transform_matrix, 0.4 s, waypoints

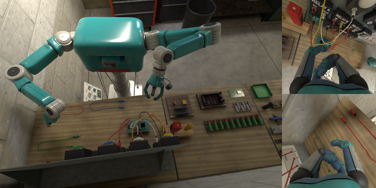R 497 -355 1006, 10 -60 -79, -13 78 -61, 0, tips 0 22 80, 15 0 123, 0 -7 98, -15 0 123. L 424 249 1193, 58 -17 -80, 76 -24 60, 0, tips 0 -22 80, 15 0 123, 0 8 97, -15 0 123. Base. Camera 712 187 1860, -42 1 -91, 0 100 1
right matrix: -0.986 -0.134 0.100 0.497 -0.167 0.782 -0.600 -0.355 0.002 -0.608 -0.794 1.006; gripper: 0.000; thumb: 0.000 0.022 0.080; index: 0.015 0.000 0.123; middle: 0.000 -0.007 0.098; ring: -0.015 0.000 0.123
left matrix: 0.296 0.761 0.577 0.424 0.955 -0.239 -0.175 0.249 0.005 0.603 -0.798 1.193; gripper: 0.000; thumb: 0.000 -0.022 0.080; index: 0.015 0.000 0.123; middle: 0.000 0.008 0.097; ring: -0.015 0.000 0.123
base: 0.000 0.000 0.000

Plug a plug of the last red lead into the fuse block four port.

right matrix: -0.992 0.097 -0.076 0.447 0.123 0.787 -0.604 -0.388 0.001 -0.609 -0.793 0.964; thumb: 0.000 0.024 0.085; middle: 0.000 -0.017 0.087
left matrix: 0.293 0.763 0.576 0.424 0.956 -0.237 -0.172 0.249 0.005 0.601 -0.799 1.193; thumb: 0.000 -0.023 0.085; middle: 0.000 0.017 0.087
